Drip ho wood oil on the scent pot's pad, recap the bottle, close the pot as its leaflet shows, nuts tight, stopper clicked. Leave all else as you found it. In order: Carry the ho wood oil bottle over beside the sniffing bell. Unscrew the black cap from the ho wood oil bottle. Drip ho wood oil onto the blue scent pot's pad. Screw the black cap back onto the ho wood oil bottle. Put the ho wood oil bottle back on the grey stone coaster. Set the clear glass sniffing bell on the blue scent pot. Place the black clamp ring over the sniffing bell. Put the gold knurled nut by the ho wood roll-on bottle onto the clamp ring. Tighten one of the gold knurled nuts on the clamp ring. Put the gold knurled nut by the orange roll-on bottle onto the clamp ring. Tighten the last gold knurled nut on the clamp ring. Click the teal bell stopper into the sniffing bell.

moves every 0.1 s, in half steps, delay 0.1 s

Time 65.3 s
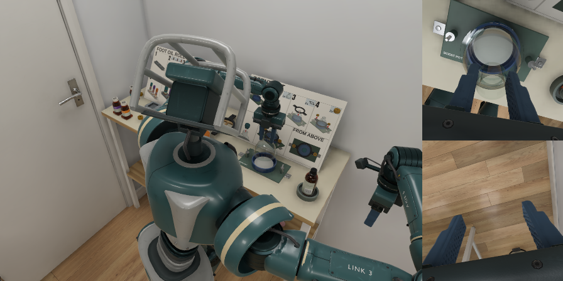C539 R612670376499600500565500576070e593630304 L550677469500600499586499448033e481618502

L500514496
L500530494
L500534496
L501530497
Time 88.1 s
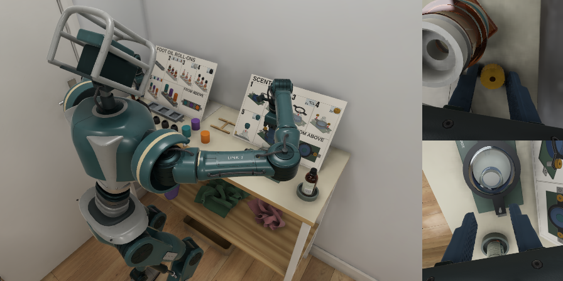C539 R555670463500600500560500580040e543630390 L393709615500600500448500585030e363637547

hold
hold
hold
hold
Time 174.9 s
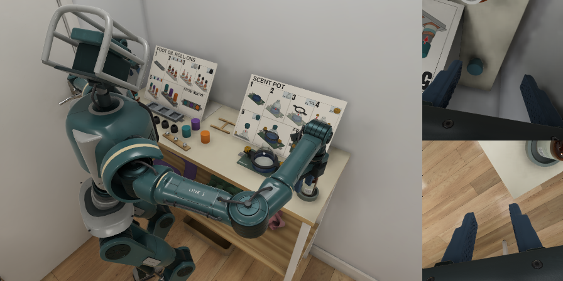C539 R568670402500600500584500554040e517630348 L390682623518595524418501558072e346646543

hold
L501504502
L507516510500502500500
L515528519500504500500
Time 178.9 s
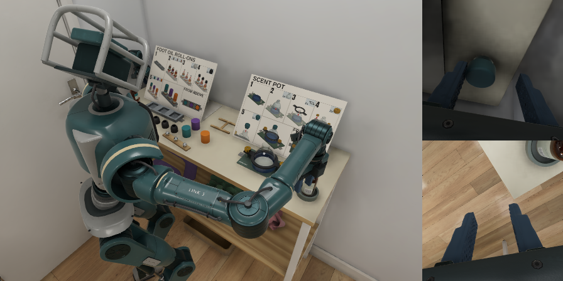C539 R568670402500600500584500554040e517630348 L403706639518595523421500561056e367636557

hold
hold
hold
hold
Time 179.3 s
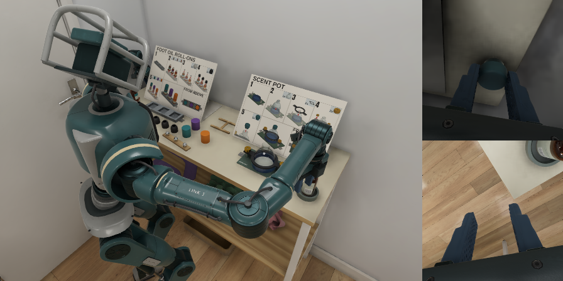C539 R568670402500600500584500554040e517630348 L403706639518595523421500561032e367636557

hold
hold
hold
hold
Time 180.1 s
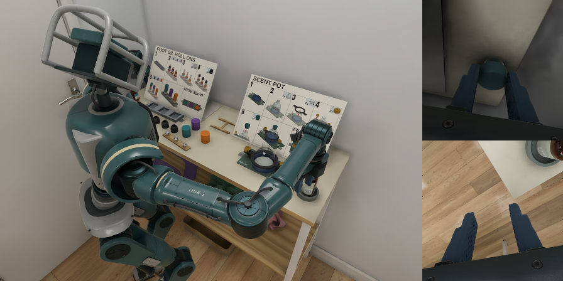C539 R568670402500600500584500554040e517630348 L403706639518595523421500561032e367636557

L491480484
L485474482
L485472482
L486472480
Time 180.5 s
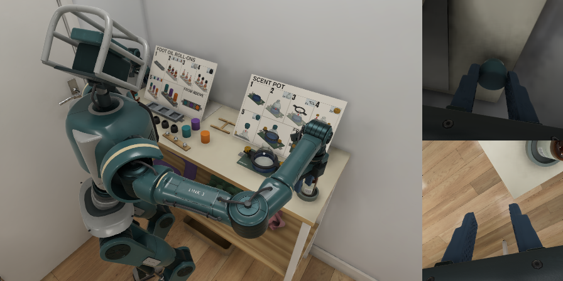C539 R568670402500600500584500554040e517630348 L400701636518595524420500561032e362638555

L486470478
L484468479
L483466477
L481466473
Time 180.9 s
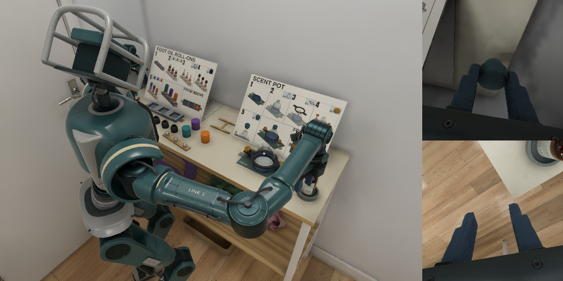C539 R568670402500600500584500554040e517630348 L397694632518595524420500560032e355641550

L481464471
L478460470
L479458468
L481454458499502498500
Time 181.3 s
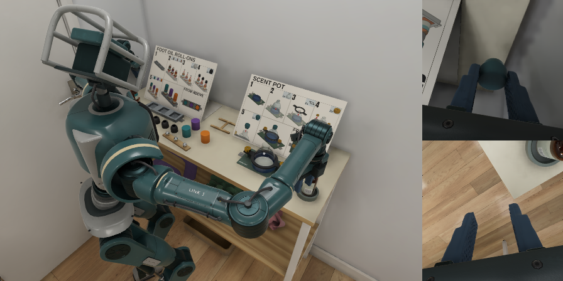C539 R568670402500600500584500554040e517630348 L392685625518595524420500560032e348644545

L483448448
L496446434
L516448418498502501500
L543458406498506501500e483516477
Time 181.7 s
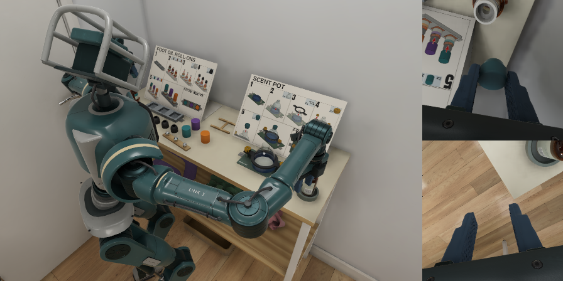C539 R568670402500600500584500554040e517630348 L389674612519595524421500561032e342646539

L565466396497512499500e492512486
L578478395497514499500e493508490
L585488396497516499500e500500500
L592494402497518499500e510500513
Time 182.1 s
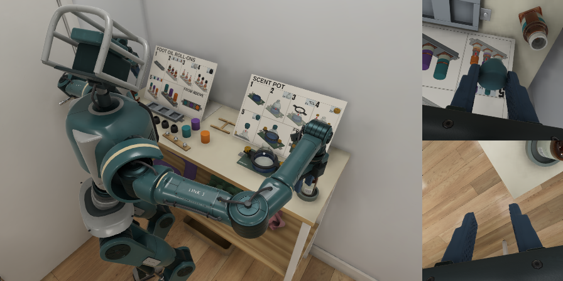C539 R568670402500600500584500554040e517630348 L403667590520595523426499567032e338649534

L598496405497518499500e524492529
L600496411497516499500e531480539
L601498413497516499500e544470548
L604500414497518499500e556466556
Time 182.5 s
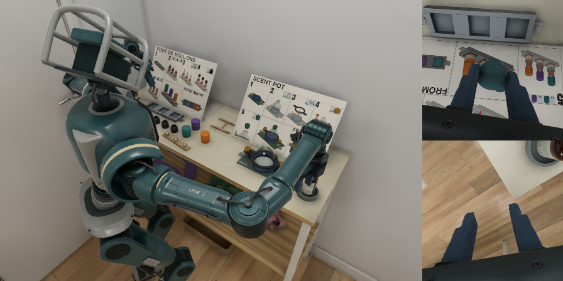C539 R568670402500600500584500554040e517630348 L423666569523595520434499575032e342646539

L604500414497518499500e567460560
L602500414497516499500e580454560
L602500414497516499500
L602500414497516499500
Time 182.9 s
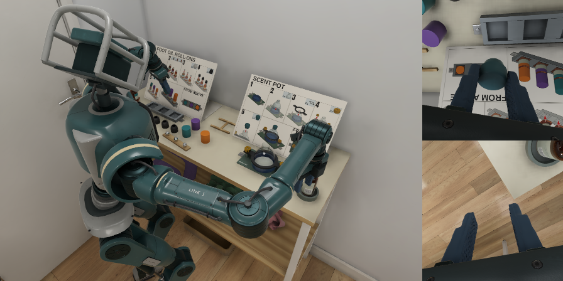C539 R568670402500600500584500554040e517630348 L445666550525595517444500583032e357638552

L603500416497516499500
L604498415500516500500e634446534
L604498420500516500500e634446519
L604498420499516498500
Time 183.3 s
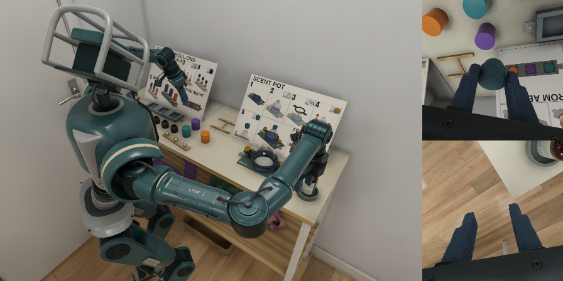C539 R568670402500600500584500554040e517630348 L467666531526595514455499589032e384626562

L604500420499516498500
L605500422499516498500
L607500421499516498500
L608500423499516498500e620480455
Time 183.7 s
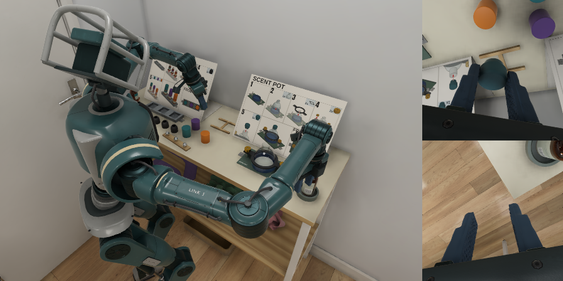C539 R568670402500600500584500554040e517630348 L490666513528595511466500594032e414618560

L609500425499516498500e613482444
L609498425499516498500
L609500425499516498500
L610500424499516498500
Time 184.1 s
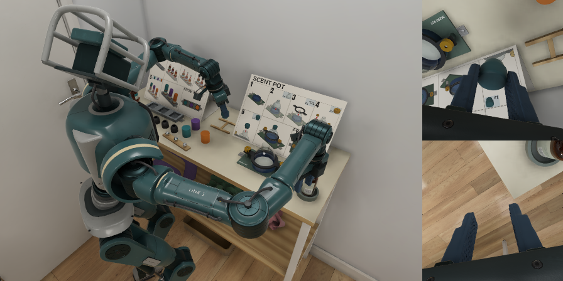C539 R568670402500600500584500554040e517630348 L513665496529595507477500597032e440615548

L607500425499516498500e588502414
L603500427499516498500e578504410
L596502430501514497500e568508408
L583504441501510497500
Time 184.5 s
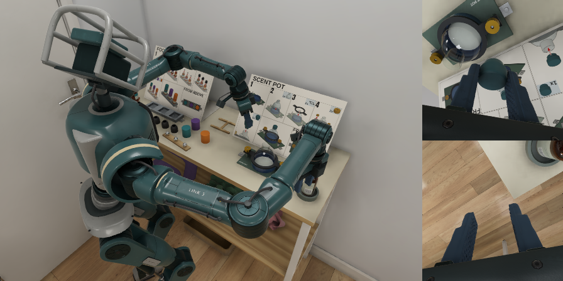C539 R568670402500600500584500554040e517630348 L535666479529596503489500599032e459616529

L569504453501506497500
L555504462
L542504472499502498500
L524502485
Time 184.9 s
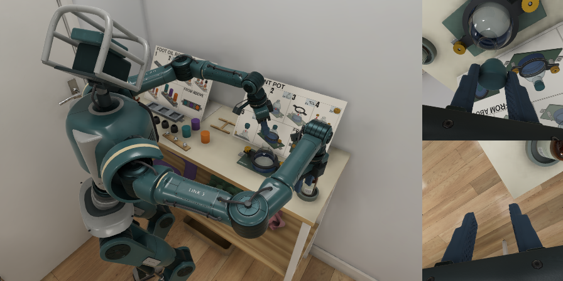C539 R568670402500600500584500554040e517630348 L548666468529596502493500600032e469619511

L509500496
hold
hold
hold
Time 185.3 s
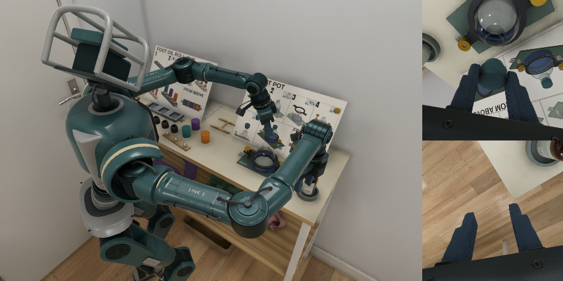C539 R568670402500600500584500554040e517630348 L550667467530595502493500600032e470619507

L500500500
L500498500
hold
L500498500
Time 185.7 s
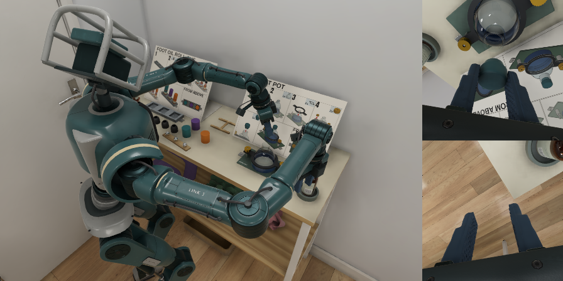C539 R568670402500600500584500554040e517630348 L550666467530595502493500600032e470619507

hold
hold
L496520495
L494540492
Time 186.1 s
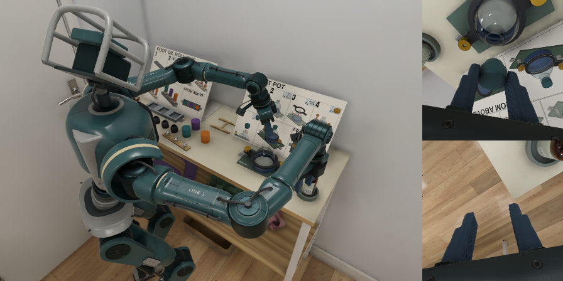C539 R568670402500600500584500554040e517630348 L550667467530595502493500600032e470619507

L495544494
L499534498
L500524500
L500516500
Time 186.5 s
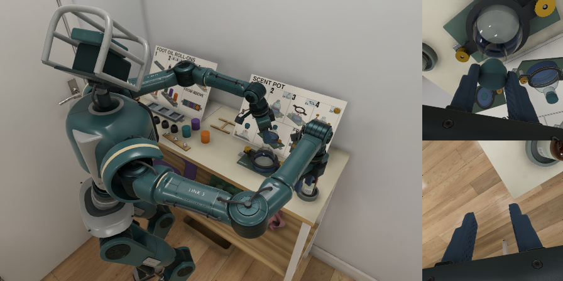C539 R568670402500600500584500554040e517630348 L550675466530595502493500600032e471624508

Le498496501
L500502500
hold
hold
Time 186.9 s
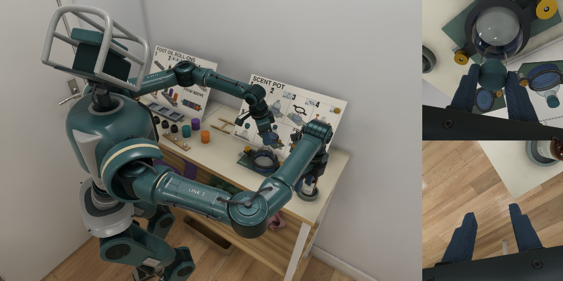C539 R568670402500600500584500554040e517630348 L550677466530595502493500600032e471624509

hold
L500504500
L498508501
L498512501
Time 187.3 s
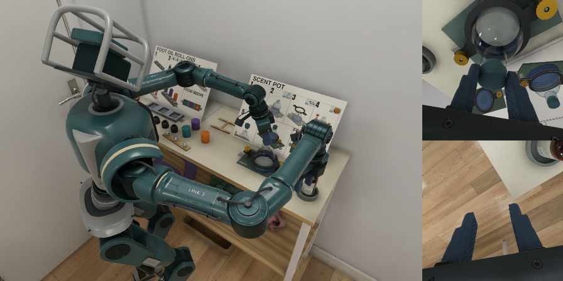C539 R568670402500600500584500554040e517630348 L550677466530595502493500600032e471624508

L500512500
L500510500
L500510500
L500510500
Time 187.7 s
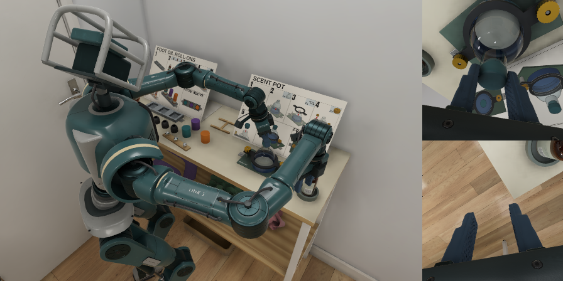C539 R568670402500600500584500554040e517630348 L549680466530595502494500600032e471625509

L500510500
L500512500
L500518500
L500522500
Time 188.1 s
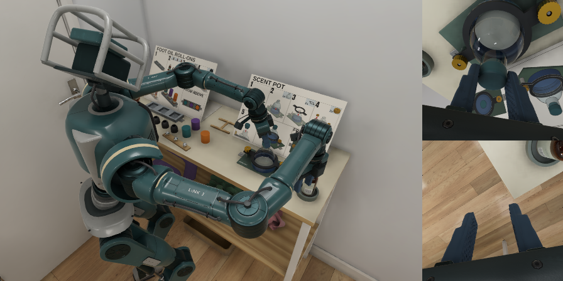C539 R567670402500600500584500554040e517630348 L549680466531595502493500600032e471626509

L500526500
hold
hold
L498520501
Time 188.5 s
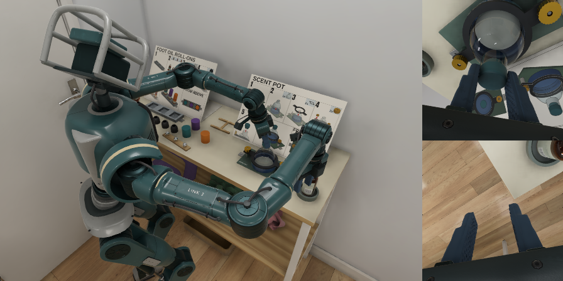C539 R567670402500600500584500554040e517630348 L549680466531595502493500600032e471626509

L498514501
L498510501
L498504501
L498498501
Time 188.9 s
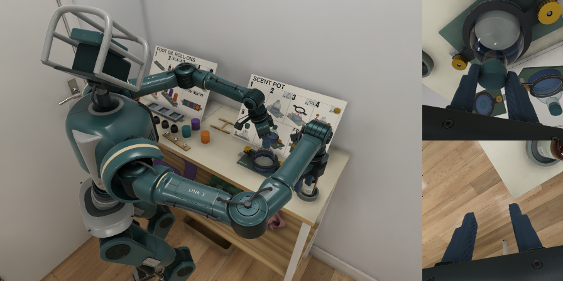C539 R568670402500600500584500554040e517630348 L549680466531595502493500600032e471626509

L498494501
hold
hold
L498500501500500500500
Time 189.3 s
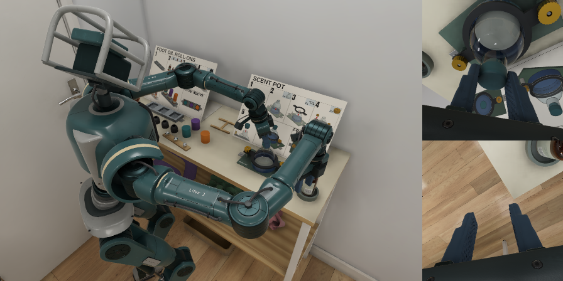C539 R568670402500600500584500554040e517630348 L549680466530595502494500600032e471626509

hold
hold
hold
L500500500
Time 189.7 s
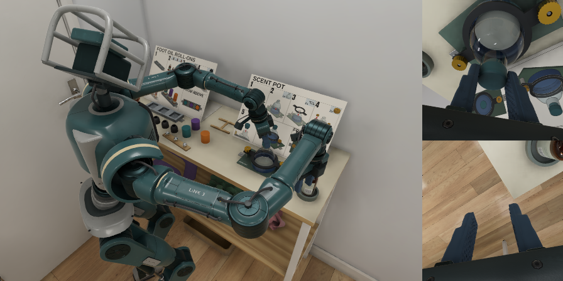C539 R568670402500600500584500554040e517630348 L549680466530595502494500600032e471626509

hold
hold
hold
L500500500500500500516
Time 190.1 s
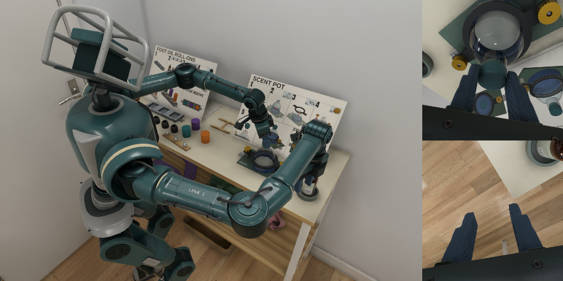C539 R568670402500600500584500554040e517630348 L549680466530595502494500600032e471626509

hold
hold
hold
L500488500500500500507
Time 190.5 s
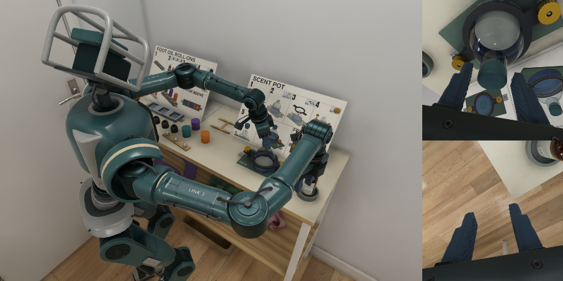C539 R568670402500600500584500554040e517630348 L549681466530595502494500600048e471626509

L497448499
L486410498500500500521
L453406488
L421424481498500501517e471444542
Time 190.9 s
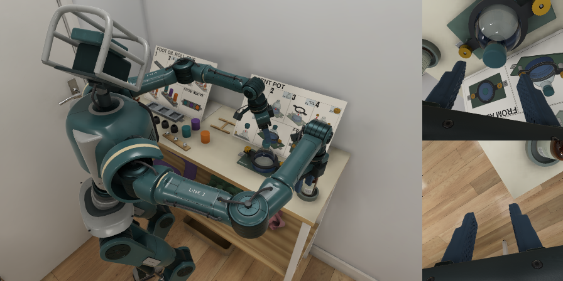C539 R568670402500600500584500554040e517630348 L547667465531595502493500600068e470621509

L404454477
L407482478501500502500
L441496487
hold
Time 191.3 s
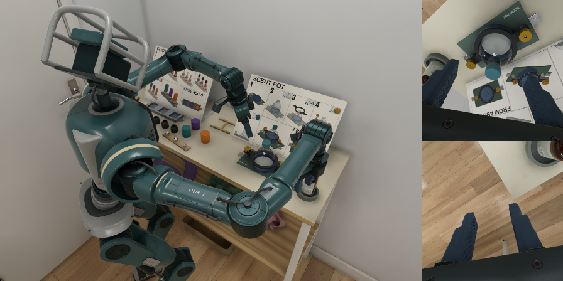C539 R568670402500600500584500554040e517630348 L528658461531595502494500600080e463612519

hold
hold
hold
hold
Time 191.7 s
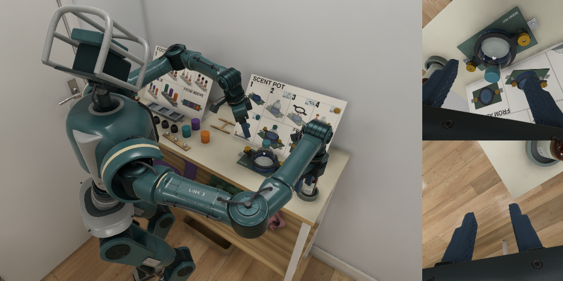C539 R568670402500600500584500554040e517630348 L527658461530595502493500600080e463611520

hold
hold
hold
hold
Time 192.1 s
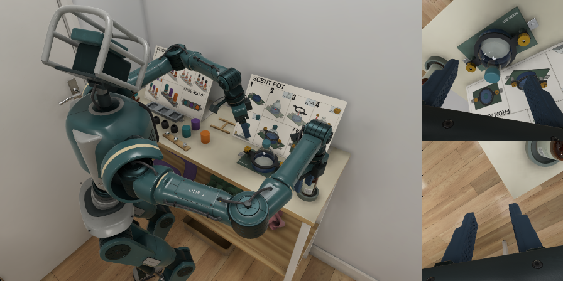C539 R568670402500600500584500554040e517630348 L527658461530595502493500600080e463611520

hold
hold
hold
hold
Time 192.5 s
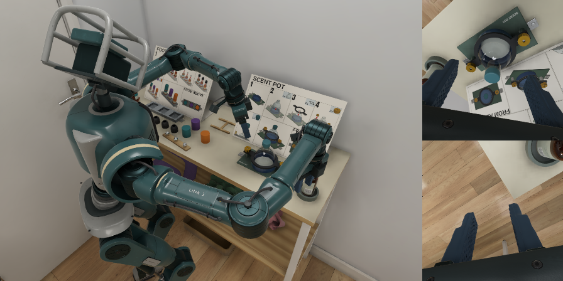C539 R568670402500600500584500554040e517630348 L527658461530595502493500600080e463611520

hold
hold
hold
hold
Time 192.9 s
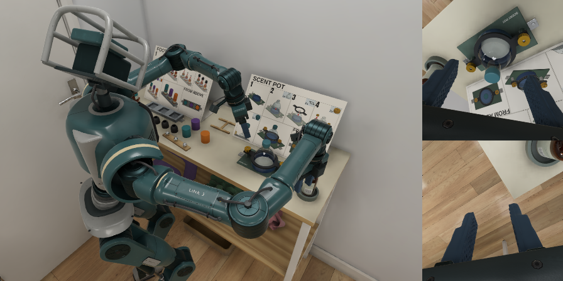C539 R568670402500600500584500554040e517630348 L527658461530595502493500600080e463611520

done
